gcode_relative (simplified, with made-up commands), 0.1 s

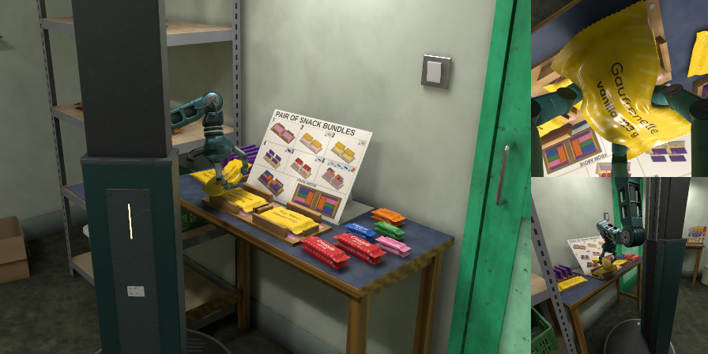R 173 -237 109, 31 -30 -90, 91 -19 37, 72, tips 0 -49 153, 37 22 153, -36 21 153. Base. Camera -1532 -385 730, 94 2 -34, 2 -100 1

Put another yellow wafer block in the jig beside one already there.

G91 G1 X-10.3 Y-15.0 Z-0.2 A0.3 B3.6 C6.6 S56.9
